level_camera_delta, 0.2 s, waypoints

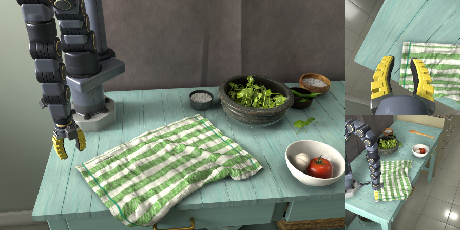R -263 577 654, -1 100 7, 79 -4 62, 32. Camera 669, 0 58 81, 100 0 0

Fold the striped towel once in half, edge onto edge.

R504522501500498500498
